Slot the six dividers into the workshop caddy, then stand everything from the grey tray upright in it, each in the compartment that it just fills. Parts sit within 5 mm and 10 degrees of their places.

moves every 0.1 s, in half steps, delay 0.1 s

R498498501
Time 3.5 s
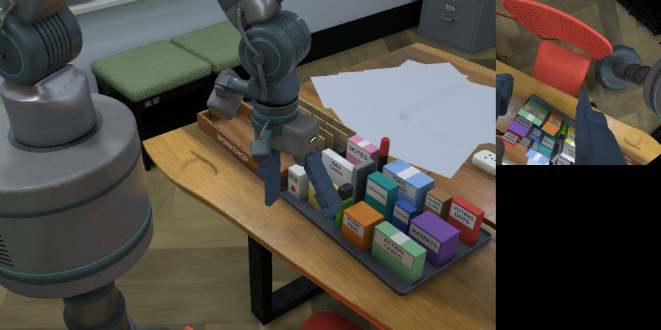C535 R508640420499600500418499557090e453503449

B503496500
B511485500
R500498500 B521473500
B526465500
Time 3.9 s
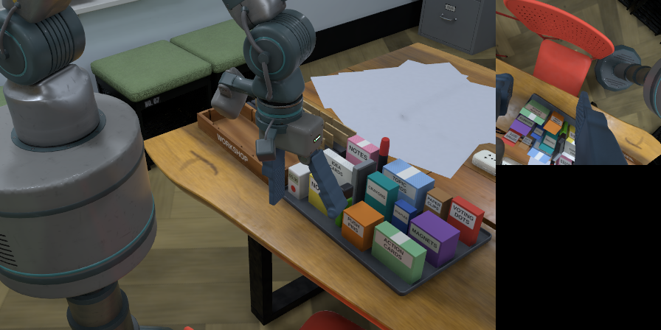C535 R511639420500600500418499557090e456503449

B525467500
B517477500
hold
hold
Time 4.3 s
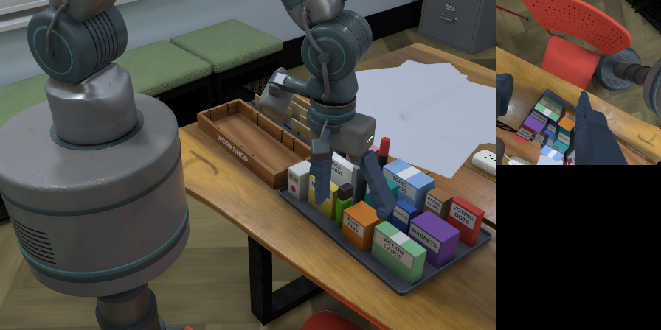C535 R528640421498600500418498557090e471503450

hold
hold
hold
hold
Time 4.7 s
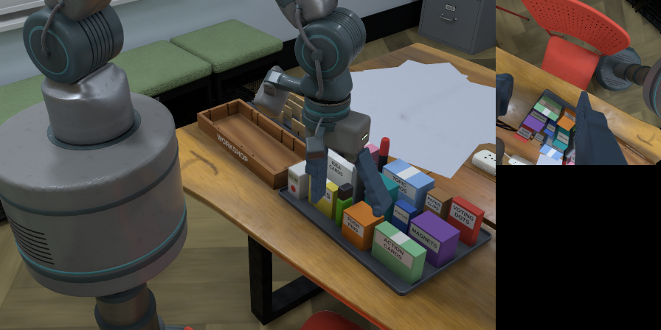C535 R526640421499600500418499557090e471503450

hold
hold
hold
R500496517500506500460
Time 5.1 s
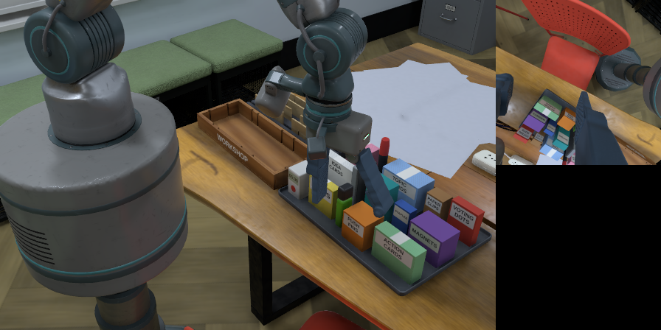C535 R526640421499600500418499557090e471503450

R501494538500514500460
R502496571500524500460
R501500595500532500460
R503506611500538500460
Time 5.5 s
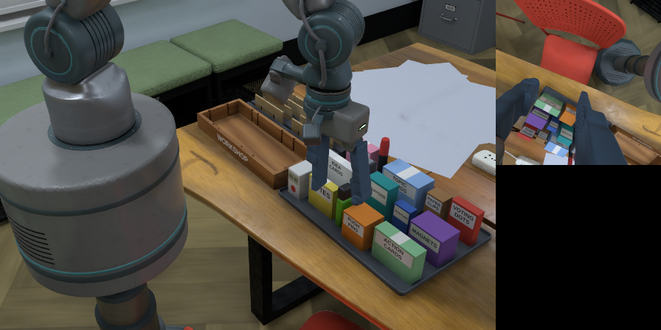C535 R527639434499600500428499569047e471501456

R503508613502540499463
R503510613502540499500
R503510613502540499500
R504510615502540499500
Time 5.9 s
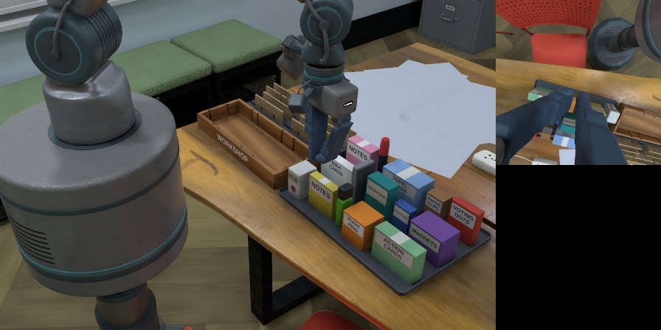C535 R528642456499600499450500587010e473501466

R502510616504540499500
R502510614504540499500
R503510613502538499500
R503510613502538499500
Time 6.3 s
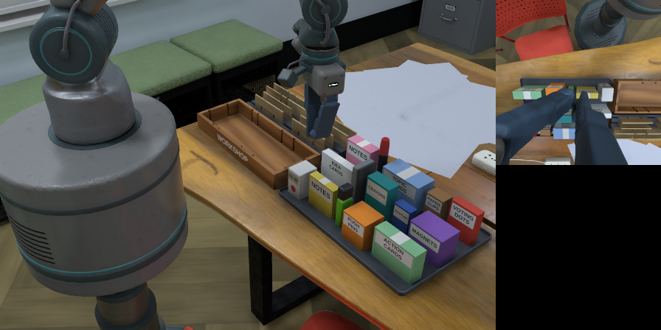C535 R529644477499600500473500596010e474501474

R504510615502540499500
R503510613504540499500
R504510615504540499500
R503510613502540499500
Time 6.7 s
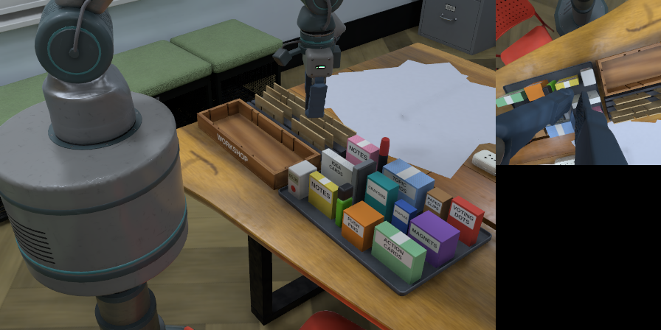C535 R530647502499600500504500600010e477504488

R504510615502540499500
R504510615502540499500
R503510613502540499500
R503510613502540499500
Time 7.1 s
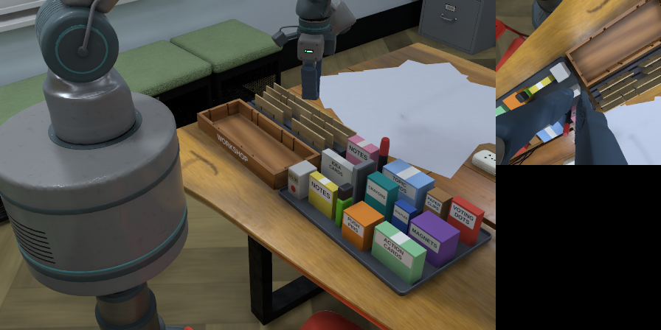C535 R531649523499600499528501596010e479507497

R504510615504540499500
R502510614504540499500
R503510613502538499500
R503510613503538501500
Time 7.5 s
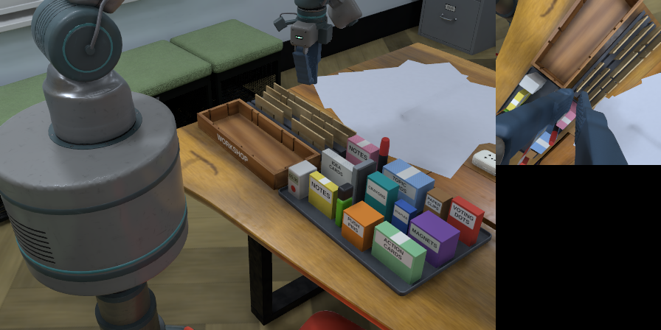C535 R532652549500600499557501582010e481515513

R503510613502540499500
R503510611502540499500
R503508605502538499500
R501506582502530499500
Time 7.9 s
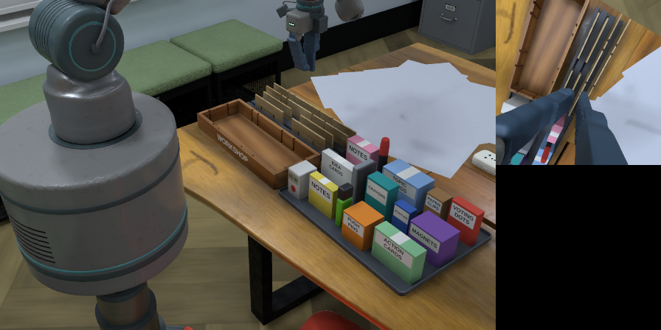C535 R533654569499600499575501566010e482521522

R500502555502520499500
R498500526
hold
R498498501502500499500
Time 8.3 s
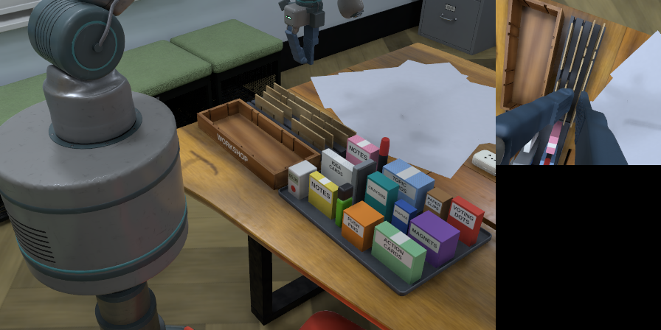C535 R534655579499600500583501556010e482527529

hold
R499498498
R499506498e503512503
R497518499e503526503
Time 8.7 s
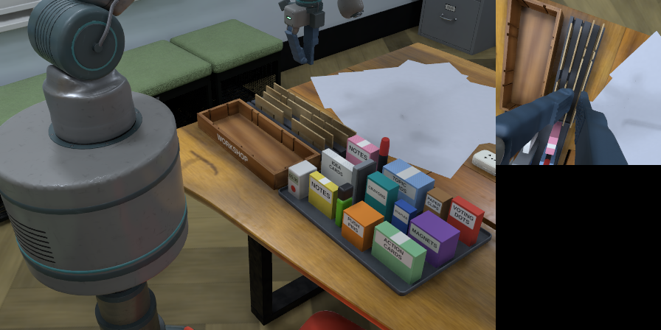C535 R534655579500600500583500556010e482527529

R497534499e503542503
R497546499e504552505
R497552499e506556506
R497548499e504552505
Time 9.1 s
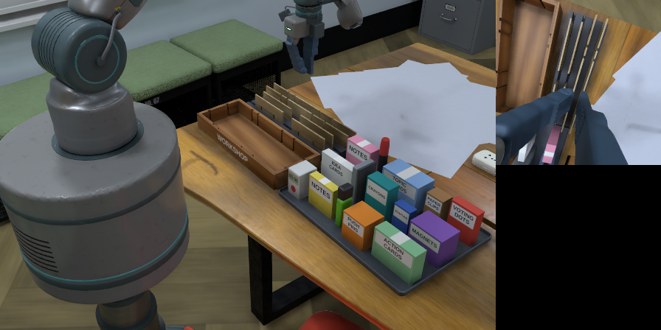C535 R534665579499600500583500556010e483536529

R497542499e503548503
R497536499e501546502
R497540499e503548503
R497540499e503548503
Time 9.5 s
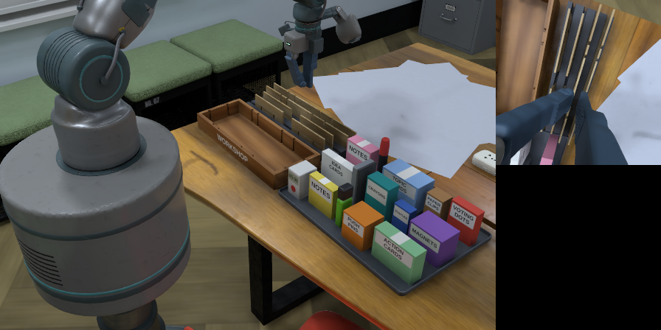C535 R534673579500600501583500556010e483542529

R499540498e503548503
R499538498e501548502
R497538499e501548502
R498532501e498544501
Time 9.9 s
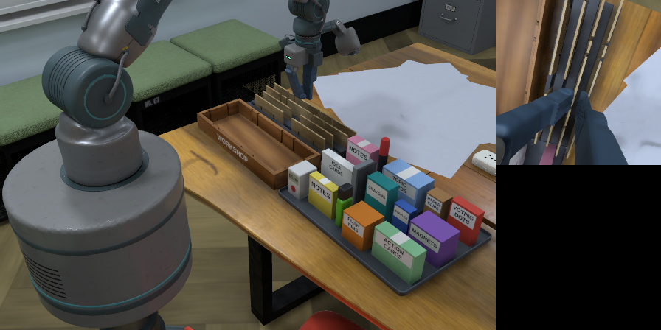C535 R534682579500600500583500556010e483551529

R498518501e498532501
hold
hold
hold
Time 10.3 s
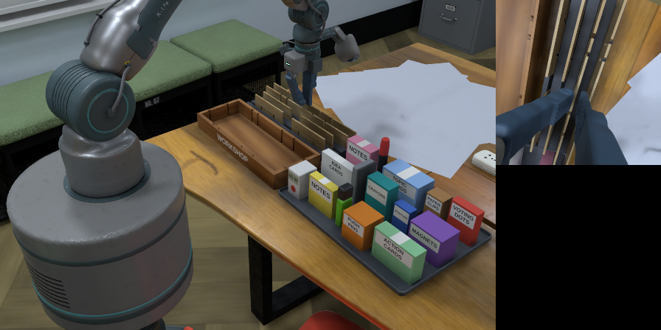C535 R534685579500600501583500556010e482557529

hold
hold
R499508496497500499500
R498520494
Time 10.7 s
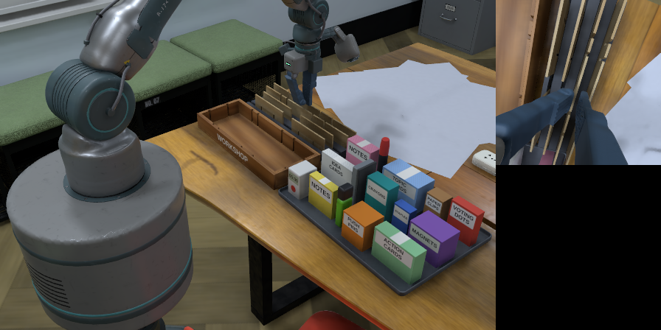C535 R534685579500600500583500556010e482557529

R496534495
R497540497
R497538497
R495528498
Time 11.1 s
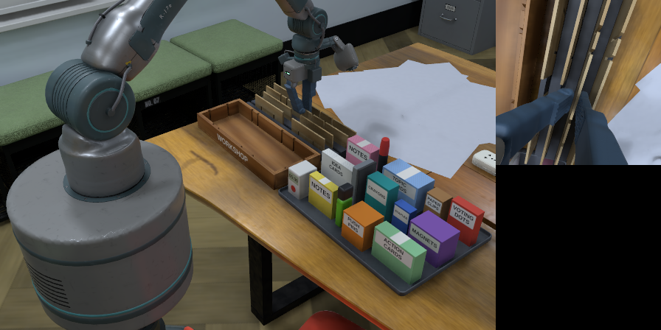C535 R534693578500600499583501556010e484560531

R495514498
hold
hold
R497496499500500500490
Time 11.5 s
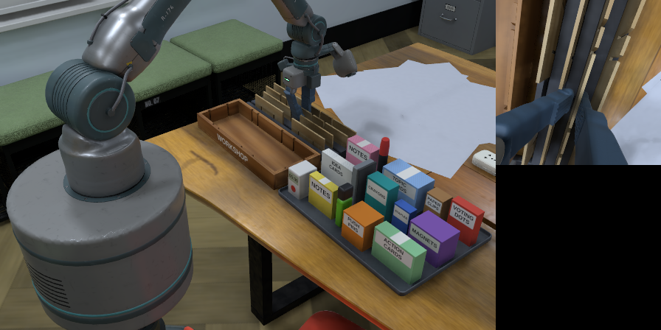C535 R533696578500600499583500556010e485562532

hold
hold
hold
hold
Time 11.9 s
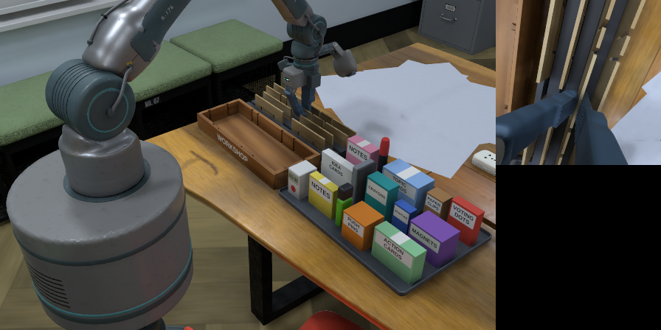C535 R533696578500600499583500556003e485562532

hold
R500498500
R500496500
R497484499
R497468499
R492446496
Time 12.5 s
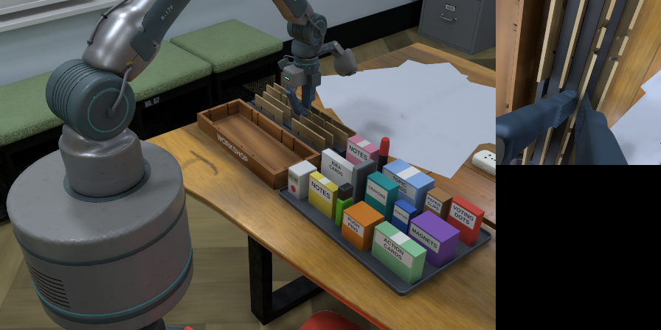C535 R533693578500600499583500556003e484561531

R489432493
R478428485
R467434478
R448452467497500499500
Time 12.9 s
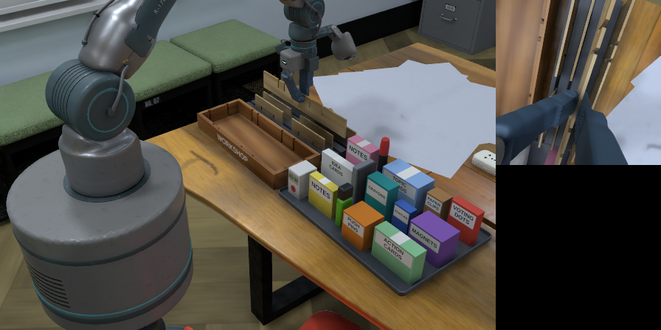C535 R530682576500600500583500556003e480554527

R437472460
R423494450
R417508444
R419520444
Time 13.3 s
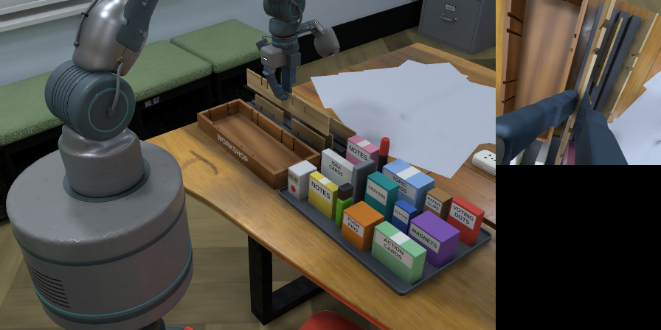C535 R515678566501600499583500556003e470542521

R430524452498500501500
R453526468
R473522482
R488514491500500500500
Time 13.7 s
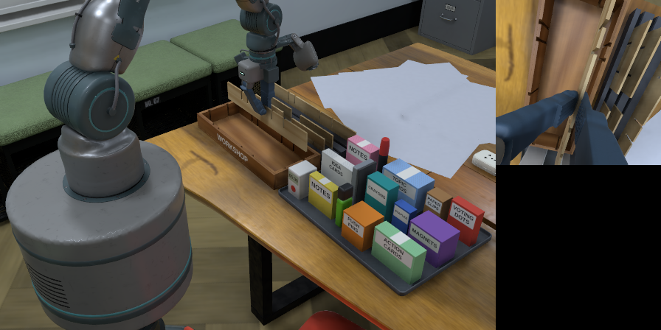C535 R505682559501600498583500556003e467540519

hold
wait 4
R497496499
hold
hold
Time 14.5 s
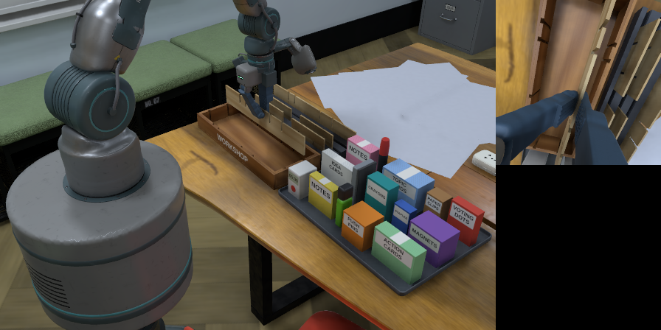C535 R505684558501600498583500556003e467540520

R497496499
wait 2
R499500496499500498500
R501502496497498499500
hold
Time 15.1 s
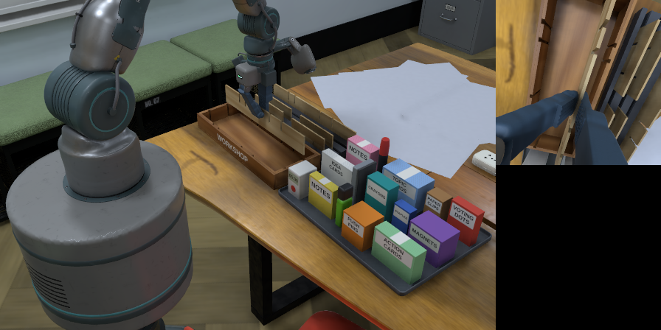C535 R504684558502600498583500556003e467540520

hold
R497498499
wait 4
R499500498
R499502498
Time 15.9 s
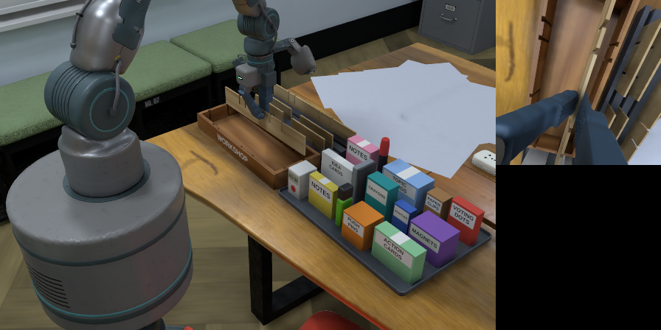C535 R505684558502600497582500557003e467540520

R499506498
R498508501
R496508501
R496508501
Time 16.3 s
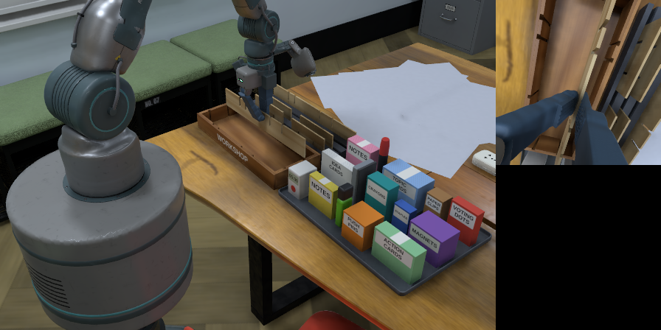C535 R505686558502600497582500557003e468541521

R498506501
R499506498
R499506498503500501500
R499508496
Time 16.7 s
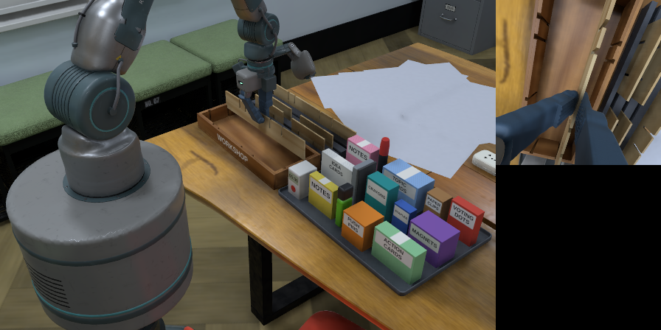C535 R505688558502600498582500557003e469542522

R499508498503500501500
R499510498
R499510498
R497510499
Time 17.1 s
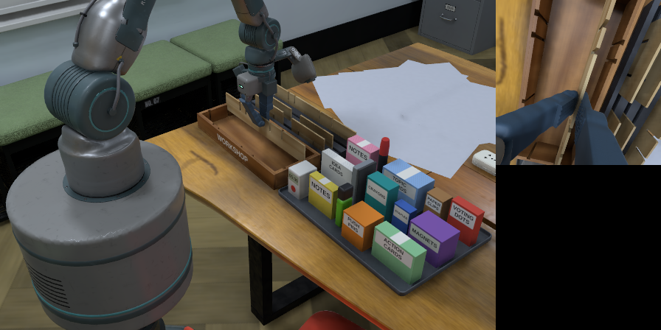C535 R505690558501600499582500557003e470543523

R497508499
R497508499
R499508498
R499510498
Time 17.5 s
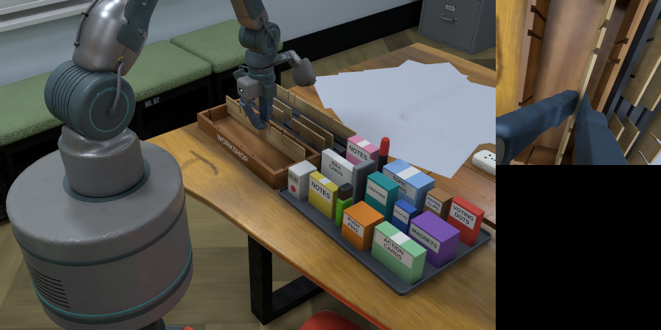C535 R505693558501600499582500557003e472545524

R498510501
R498510501
R497508499
R499508498
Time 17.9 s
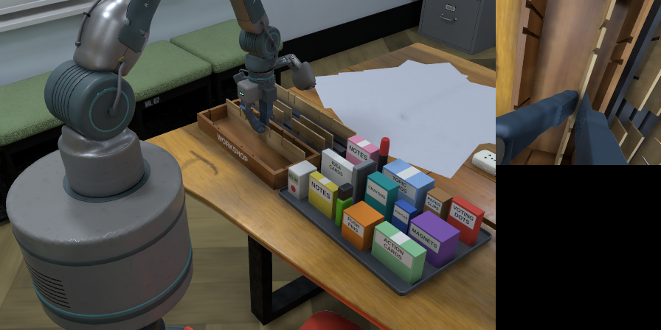C535 R505695558501600499582500557003e472546525

R499508498
R500508500
hold
R497498499500500500500
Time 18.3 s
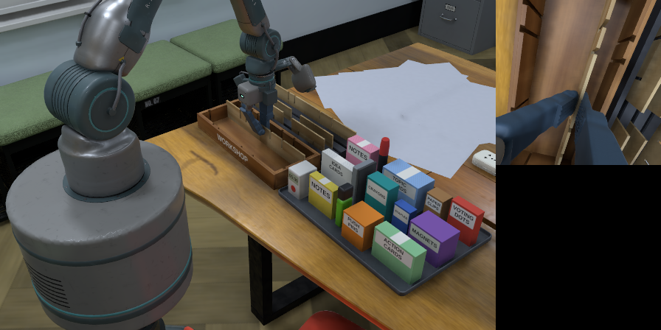C535 R505696558501600499582500557003e473547526

hold
hold
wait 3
R499498498499500498510
R499498498499500498504
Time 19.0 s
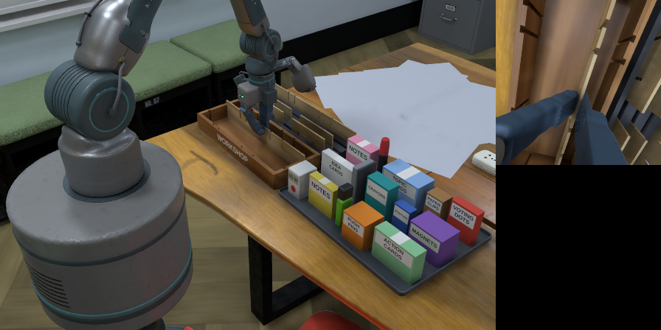C535 R504696558500600499582500557003e473547526

hold
hold
hold
hold
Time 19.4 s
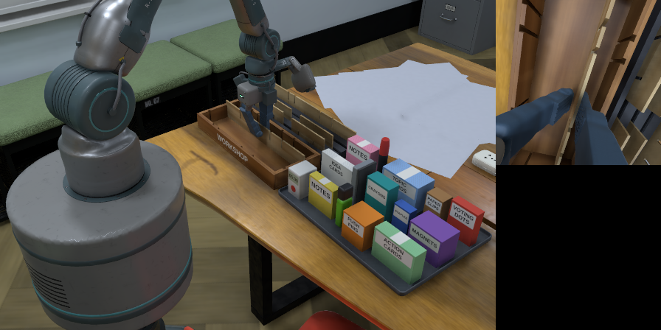C535 R505696558501600499582500557010e473547526

R500484500
R501468502
R503454503
R506446504
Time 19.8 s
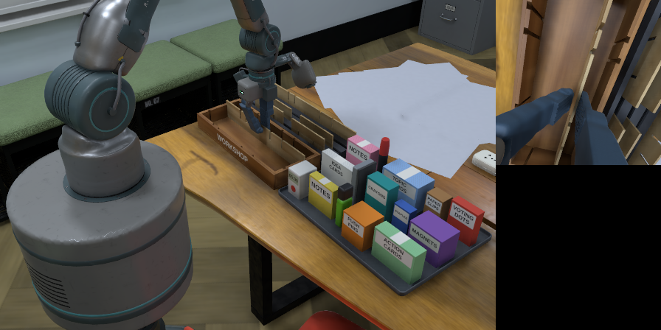C535 R505691559501600499582500557010e471544523

R517440511
R530438519
R548452534
R564472543499500503500
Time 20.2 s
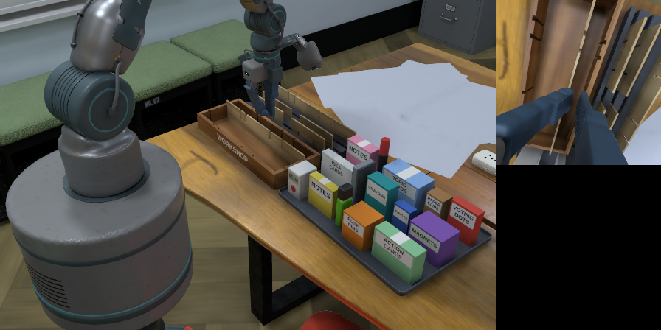C535 R509681561501600499582500557010e468541520

R579498555
R589516560
R591528561500502500500
R588528558
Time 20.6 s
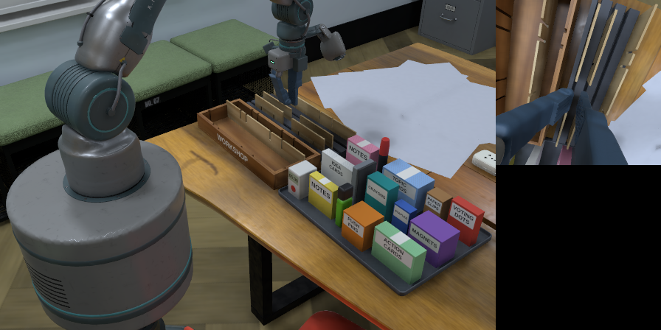C535 R526682573499600498582502557010e476548525

R570524548500500500500
R547516532
R522506515502500499500
hold
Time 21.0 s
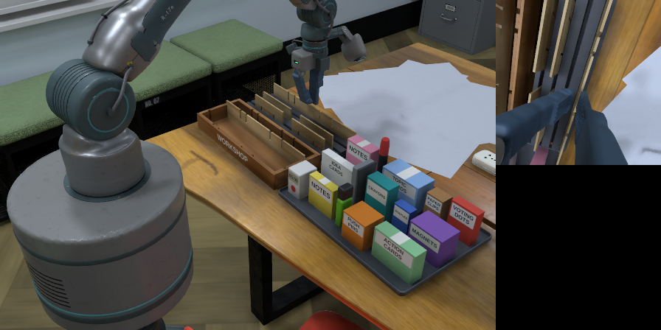C535 R539686582498600497583503556010e486563532

R500496500
hold
R498500501
R498508501501500497500
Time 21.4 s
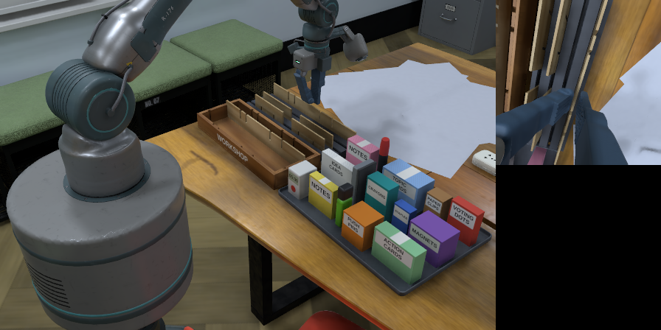C535 R540686582499600498583502556010e486563531

R498516501503500497500
R497528499
R497534499
R495532498499500498500
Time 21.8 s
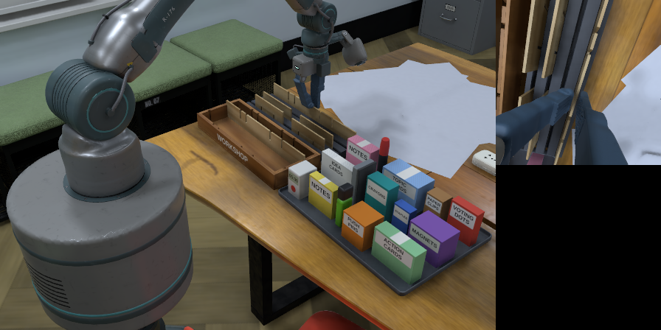C535 R540691582500600499583501556010e486564532

R495524498
hold
R497502499
hold
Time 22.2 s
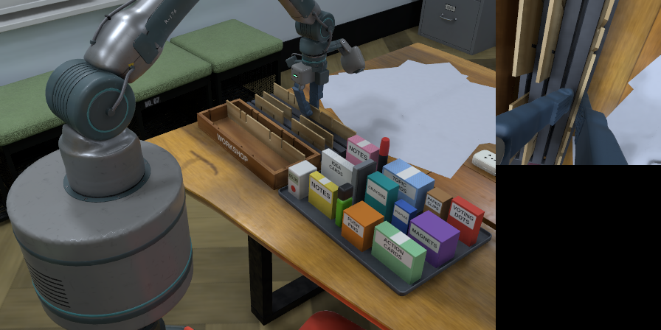C535 R539695582501600499583500556010e487566534

R497498499500500500490
hold
hold
hold
hold
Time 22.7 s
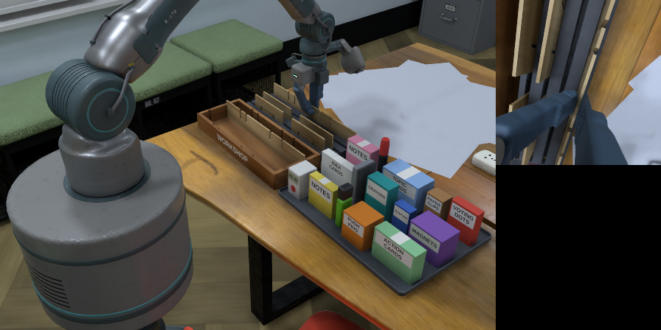C535 R539696582500600499583500556003e487566534

hold
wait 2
R498482501
R497464499
R492444494
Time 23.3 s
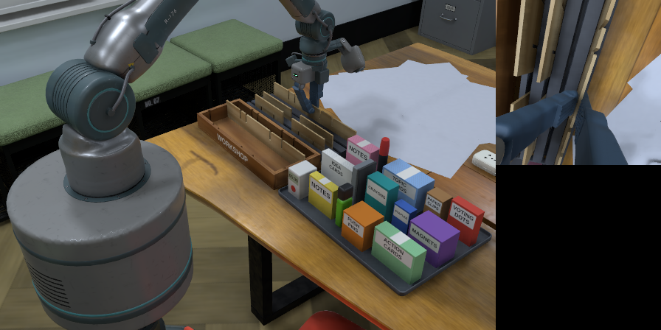C535 R539693582501600499583500556003e486565533

R483438487
R465438478
R446448466
R425462450
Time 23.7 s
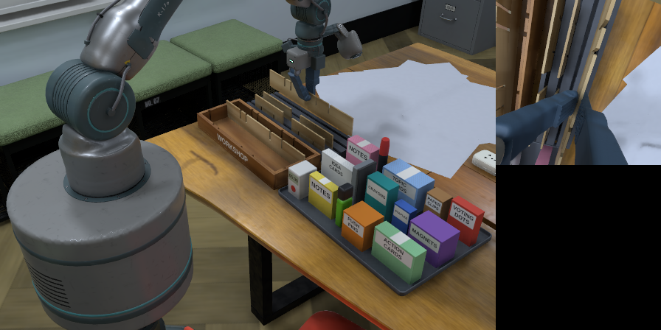C535 R535682579501600499583500556003e482557529

R411476440498500501500
R403488434497500499500
R400496433
R400504433
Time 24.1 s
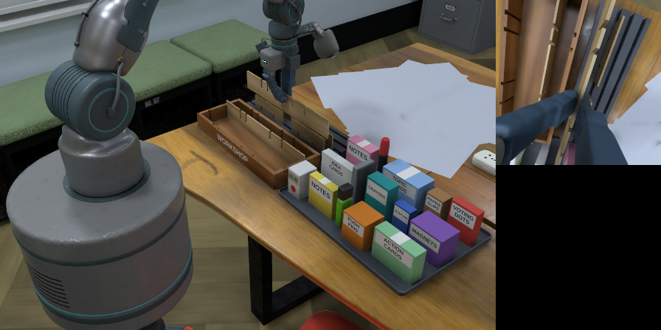C535 R517678567502600499583499556003e472544522

R403506434498500501500
R411510440
R422512447
R444518462
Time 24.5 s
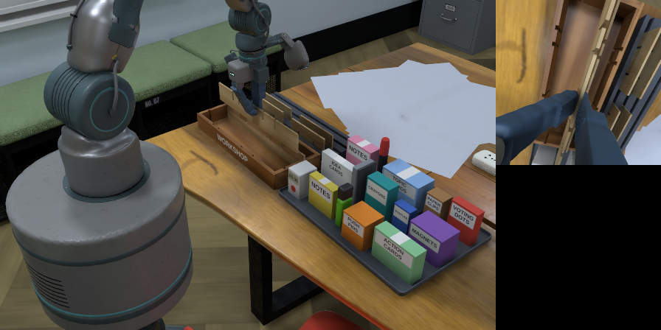C535 R497681553503600498583499556003e462535516

R466518476498500501500
R484512491
hold
hold
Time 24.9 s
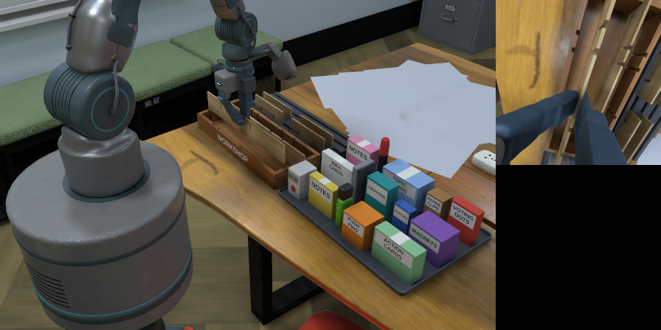C535 R492683550502600497583499556003e461535516

hold
R501498496
R501500496
hold
hold
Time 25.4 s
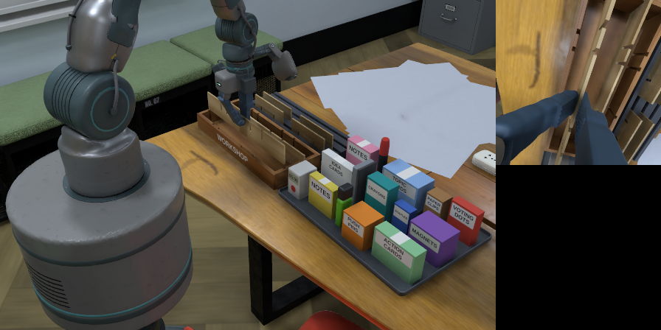C535 R492684550502600497583500556003e461535516

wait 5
R499500498502498499500
R499502498
R499506498
R498508501
